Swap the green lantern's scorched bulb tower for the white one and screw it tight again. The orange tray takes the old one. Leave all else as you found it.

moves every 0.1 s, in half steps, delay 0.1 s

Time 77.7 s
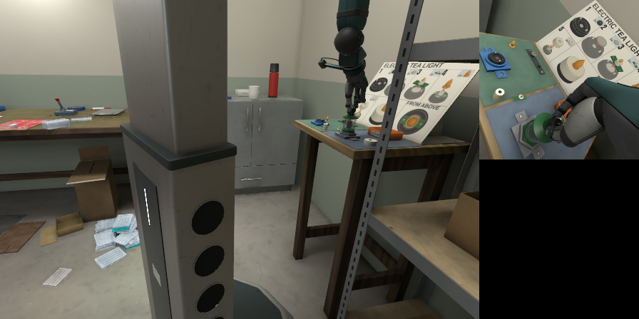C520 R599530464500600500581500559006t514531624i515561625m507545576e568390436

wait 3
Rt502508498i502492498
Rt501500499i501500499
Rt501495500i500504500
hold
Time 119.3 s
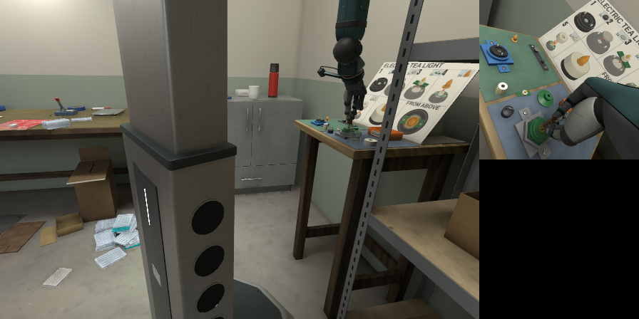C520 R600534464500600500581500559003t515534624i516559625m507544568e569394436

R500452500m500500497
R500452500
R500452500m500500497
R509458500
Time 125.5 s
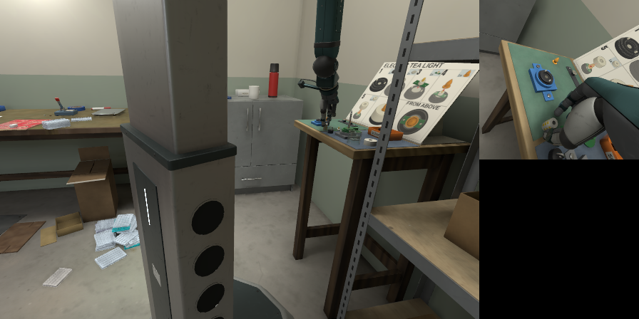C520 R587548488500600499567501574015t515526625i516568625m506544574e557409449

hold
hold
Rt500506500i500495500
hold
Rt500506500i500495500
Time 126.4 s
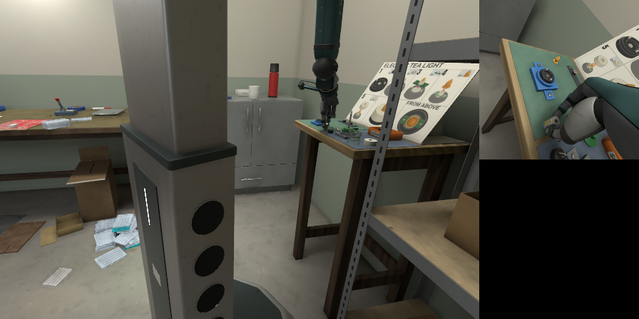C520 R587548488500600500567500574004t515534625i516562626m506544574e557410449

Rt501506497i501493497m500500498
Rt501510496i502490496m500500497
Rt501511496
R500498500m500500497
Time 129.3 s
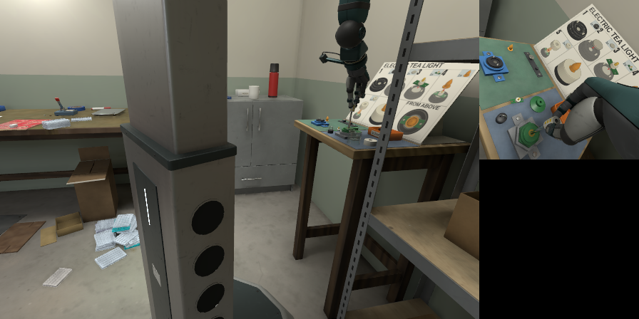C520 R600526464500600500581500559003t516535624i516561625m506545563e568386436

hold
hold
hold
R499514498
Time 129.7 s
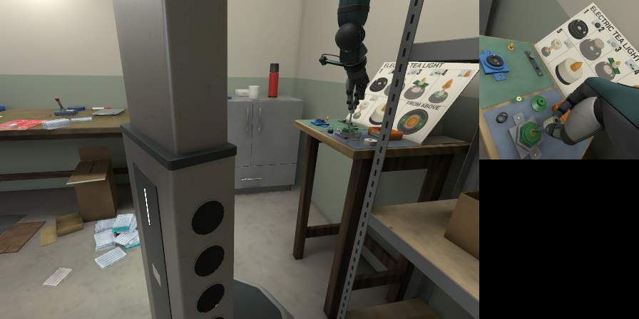C520 R600527464500600500581500559003t516535624i516561625m506545563e568387436

R499528498
R500538500
R500540500
R500538500t500509498
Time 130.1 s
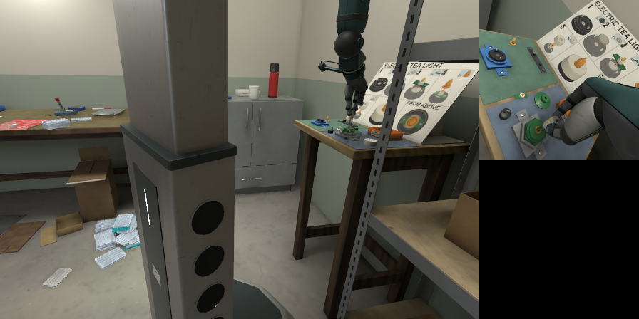C520 R600534464500600500581500559003t516535624i516561625m506545563e569394436

R500534500
R500528500
R500518500
R500510500
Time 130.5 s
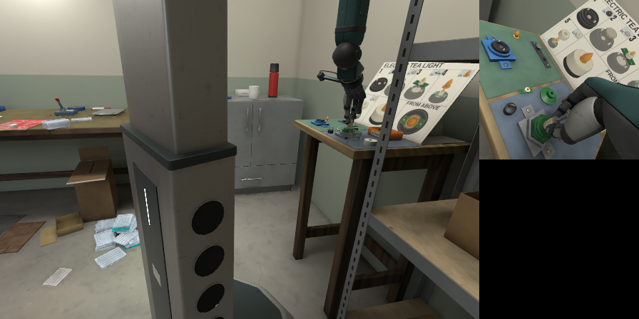C520 R600540464500600500581500559003t515535624i516560625m506545563e569400436

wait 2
Rt500508498i501493498
Rt500503499i500498499
Rt500499500i500501500
Rt500497500i500503500
Rt500495500i500505500
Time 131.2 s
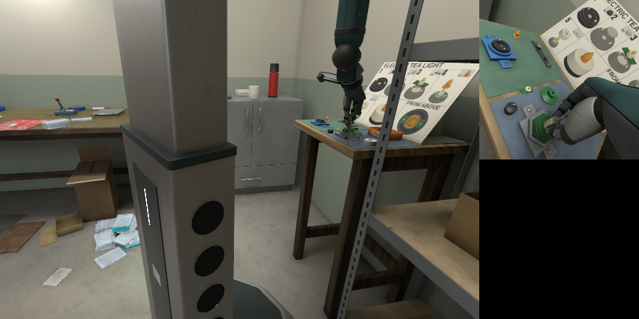C520 R600540464500600500581500559006t515532625i516562625m506545562e569400437

Rt500491500i500508500m500499505
Rt500494500i499505500
Rm500499508
R501496497t500495500i500504500m500500505
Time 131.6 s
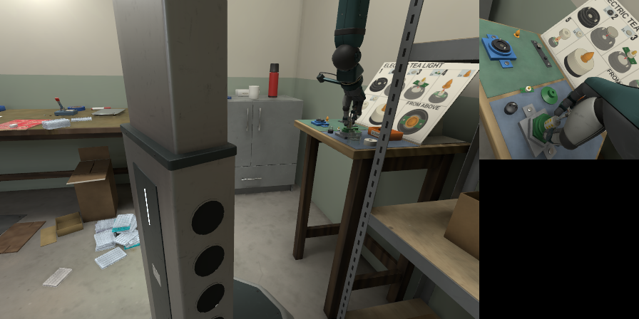C520 R600541464500600500581500559015t515526625i515568625m506544568e569401436

R500484500t500487500i500512500m500501504
R500470500t500488500m500500502
R500454500m500500502
R501448497m500499503
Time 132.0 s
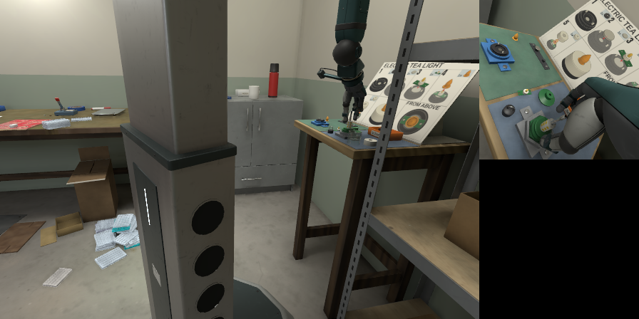C520 R600533464500600500581500559033t515514625i515580625m506544572e569395436

R499456487500502500500
R495472474500504500500
R490490449500508500500
R488504429500512500500
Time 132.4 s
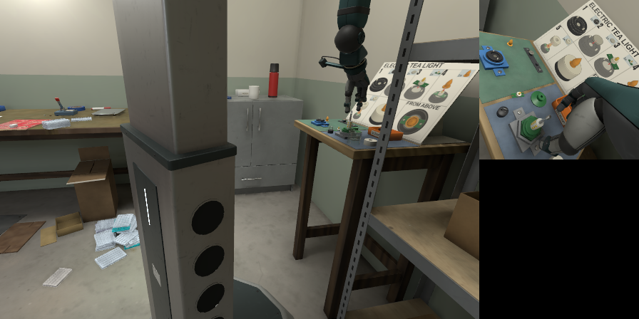C520 R599528458501600500582499557033t515513625i515580625m506543574e570388434

R486520421498514501500
R489530426498514501500
R493532450500510500500
R497528473500506500500
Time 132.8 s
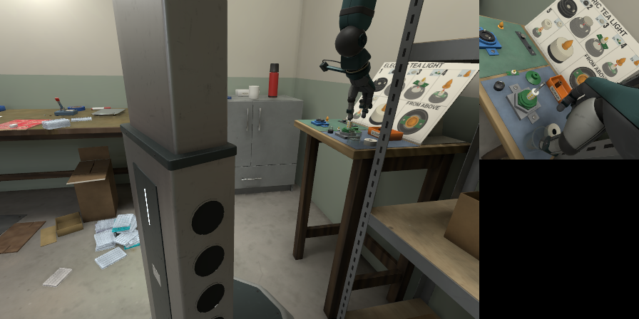C520 R596534444500600500587500548034t515513625i515580625m506543574e574393428

R499516487
hold
hold
hold
R502512499
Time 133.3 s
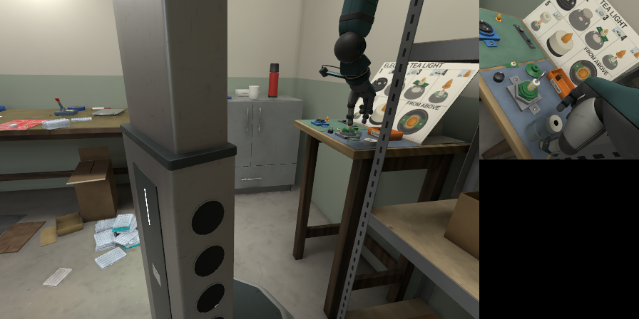C520 R596535443500600500588500548034t515513625i515580625m506543574e575395427

R502526499
R500536500
R500538500
R500532500
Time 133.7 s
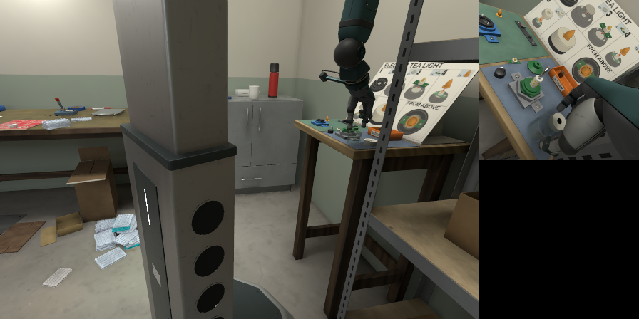C520 R596541443500600500588500548034t515513625i515580625m506543574e575401427

R500522500
R500510500
hold
hold
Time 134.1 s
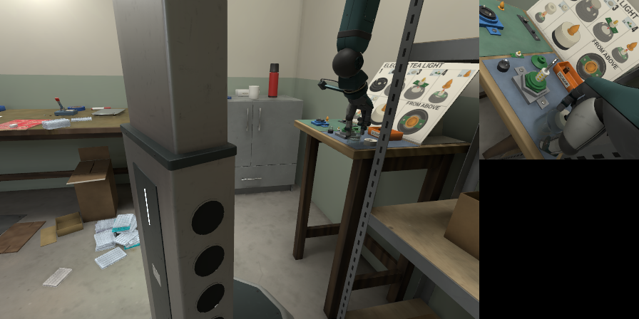C520 R596545443500600500588500548034t515513625i515580625m506543574e575404427

Rt500506500i500495500
hold
Ri500495500
Rt500505500i500495500
Rt500504500i500495500
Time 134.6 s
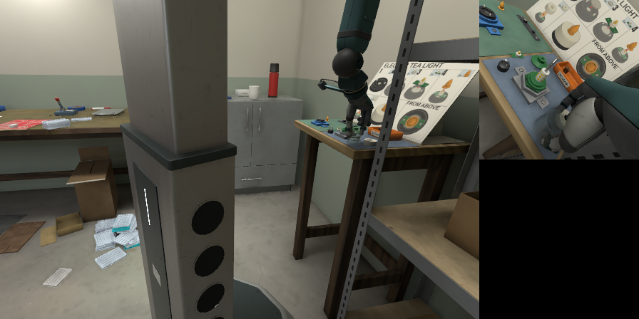C520 R596545443500600500588500548026t515519625i515575625m506543574e575404427

Rt500504500i500495500
Rt500500499i500499500
Rt500504499i500496499m500500499
Rt501508498i501492498m500500497
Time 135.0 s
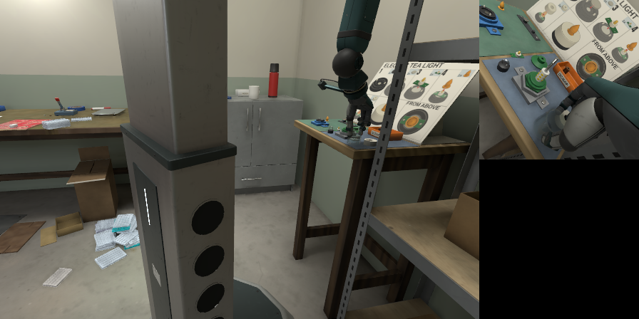C520 R596545443500600500588500548022t515521624i515572625m506543574e575404427

Rt501511498i501490498
R500490500m500500497
R500474500m500500497
R501450508m500500497
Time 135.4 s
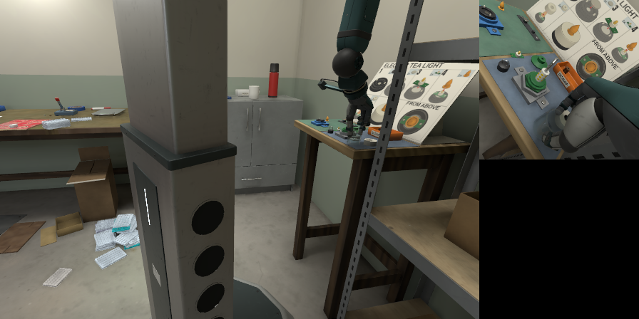C520 R596543443500600500588500548020t515522624i515571625m507543570e575402427

R503424521500496500500m500500497
R507410539500492500500m500500497
R510412557500488500500
R512424571500488500500m500500497
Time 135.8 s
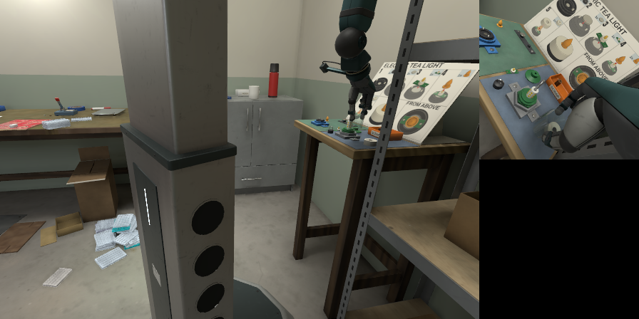C520 R597528448501600500586499551020t515522624i515571625m507543567e572385430

R512442576499488503500
R509468564499490503500
R506496543500492500500m500501498
R504524523
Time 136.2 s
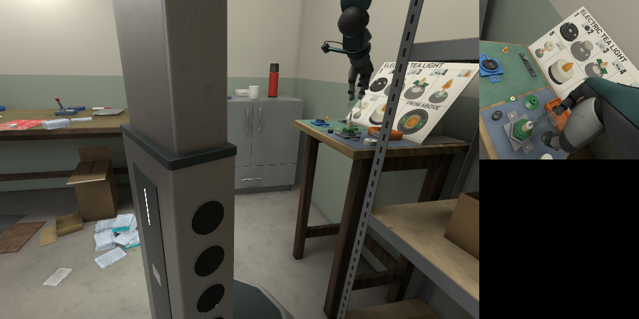C520 R600518462500600500581501558020t515522624i515571625m507543565e567378434

R500546509
R499558503
R500560500
R500552500
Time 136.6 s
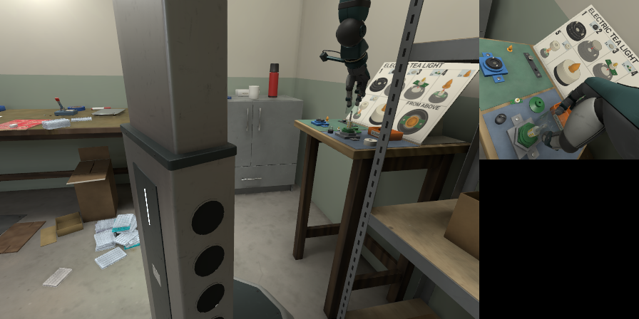C520 R600527464500600500581500559021t515522624i515571625m507544563e568389436

R499540498
R500524500
hold
R500502500
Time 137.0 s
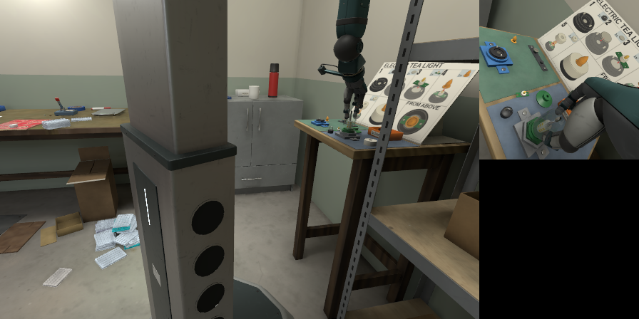C520 R600535464500600500581500559021t515522624i515571625m507544563e569395436

hold
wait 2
R500502500
R500504500
R500506500
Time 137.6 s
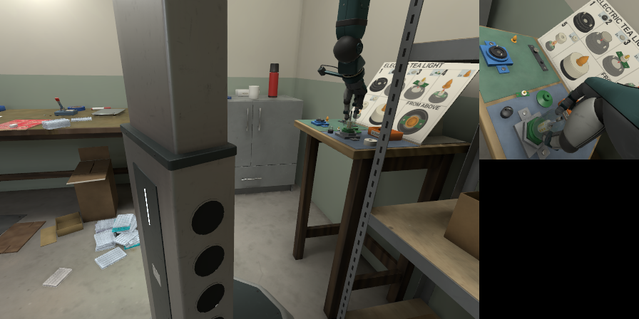C520 R600535464500600500581500559021t515522624i515571625m507544563e569396436

R500508500
R500510500
R500508500
R500508500
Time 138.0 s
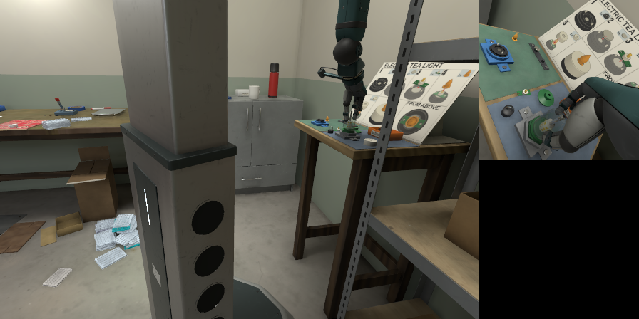C520 R600537464500600500581500559021t515522624i515571625m507544563e569397436

R500506500
R500504500
hold
hold
